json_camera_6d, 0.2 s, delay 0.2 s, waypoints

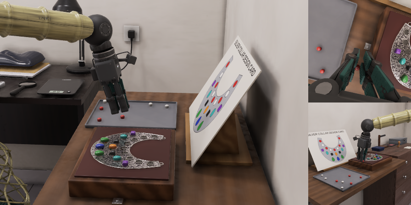R -103 10 1229, 24 91 33, -6 35 -93, 13. Base. Camera 1380, 1 -94 -35
{"arm": {"position": [-0.103, 0.010, 1.229], "rotation": [0.968, -0.206, -0.140, -0.061, 0.351, -0.935], "gripper": 0.013}, "base": [0.000, 0.000, 0.000]}

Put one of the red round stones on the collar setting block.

{"arm": {"position": [-0.082, 0.032, 1.134], "rotation": [0.968, -0.210, -0.136, -0.056, 0.346, -0.936], "gripper": 0.008}, "base": [0.000, 0.000, -0.001]}
